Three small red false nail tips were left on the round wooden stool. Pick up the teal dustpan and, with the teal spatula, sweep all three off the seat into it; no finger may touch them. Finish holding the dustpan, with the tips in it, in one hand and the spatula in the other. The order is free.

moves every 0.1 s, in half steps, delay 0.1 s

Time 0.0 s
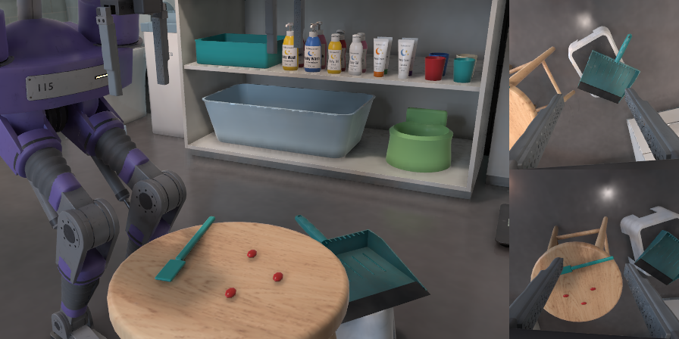C521 R458542441500600500560500580080e390424492 L516539509500600500560500580080e445424561

hold
R500506500 L500506500
R500520500e501518498 L500520500e501518498
R500538500e500536500 L500538500e500536500
R500548500e503546499 L500548500e501546498
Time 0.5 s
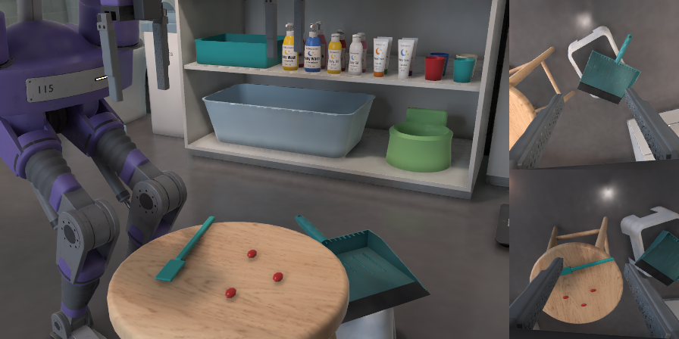C521 R458546441500600500560500580080e390425492 L516542509500600500560500580080e445426561

R500550500e503546497 L500550500e503546499
R500548500e501544498 L500548500e501544498
R500536500e497540503 L500536500e497540503
R500516500e492528505 L500516500e492528505
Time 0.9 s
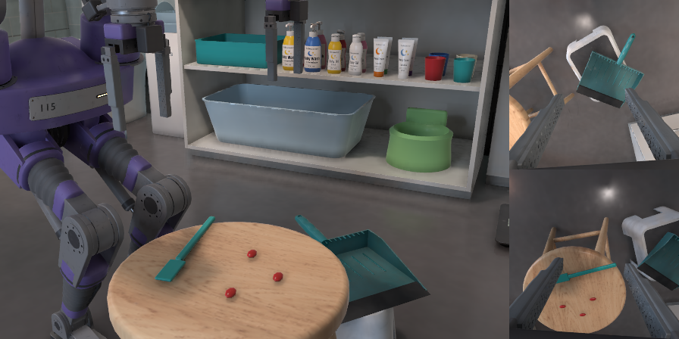C521 R458556441500600500560500580080e391435491 L516553509500600500560500580080e445436561

hold
hold
hold
hold
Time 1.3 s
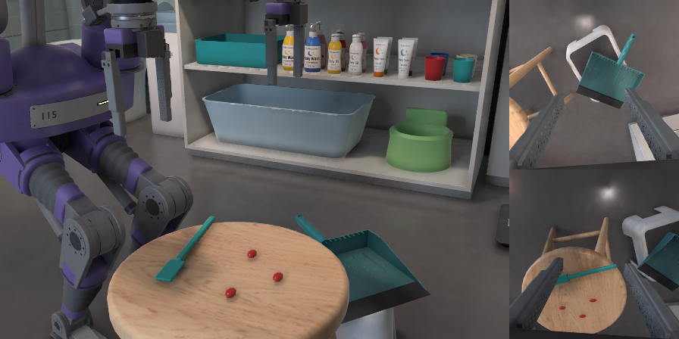C521 R458557441500600500560500580080e390439492 L516553509500600500560500580080e444439562

L500502500
R503504499500504500500 L501510503500502500500
R507506498499508497500 L504522506498504499500
R511512498497516497500 L510542512497506497500
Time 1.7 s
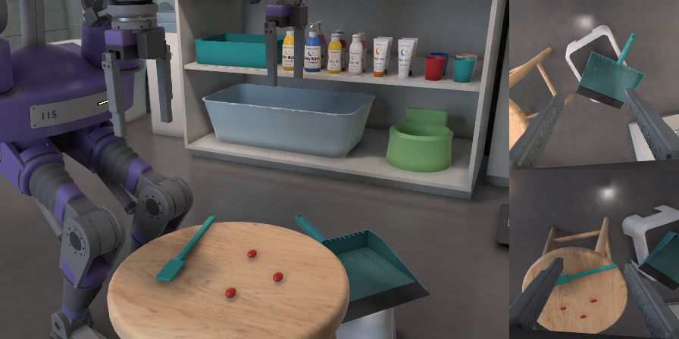C521 R459558441500600500562500579080e390439492 L516555509500600500561500579080e445440561

R516516497496524494500 L515558518498510495500
R521520495494530493500 L518572522498512495500
R524522494492534493460 L519580522496514494470
R524524494491534495460 L521584525495514496500
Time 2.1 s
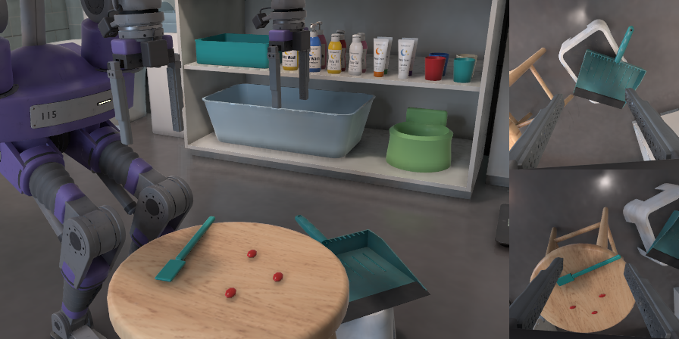C521 R462561440504600496576500566080e392440491 L519568513503600497567500574080e450443559

R523524496491534495460 L521584525495514496500
R522522493491534495469 L521584525494514493500
R522522493491534495500 L521582525494514493500
R521522495491534496500 L519582524495514496500
